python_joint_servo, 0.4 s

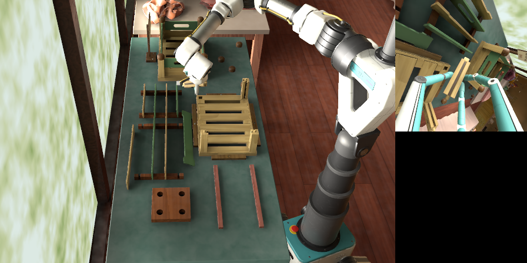R joints 106 70 -125 102 -116 102 -37, 385 -560 135, -22 -63 -75, -27 -70 66, 22, tips 0 -29 202, 11 6 200, -9 6 201. Torso joints 415. Base. Camera 949 829 1328, -27 -65 -71, -93 36 2
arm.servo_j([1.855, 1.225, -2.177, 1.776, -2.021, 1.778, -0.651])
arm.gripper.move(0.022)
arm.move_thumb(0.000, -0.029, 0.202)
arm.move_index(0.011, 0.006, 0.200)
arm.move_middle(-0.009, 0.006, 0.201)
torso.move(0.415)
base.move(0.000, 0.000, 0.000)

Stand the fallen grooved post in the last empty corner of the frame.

arm.servo_j([1.885, 1.170, -2.272, 1.757, -2.014, 1.798, -1.170])
arm.gripper.move(0.007)
arm.move_thumb(0.000, -0.022, 0.201)
arm.move_index(0.010, 0.001, 0.200)
arm.move_middle(-0.008, 0.003, 0.200)
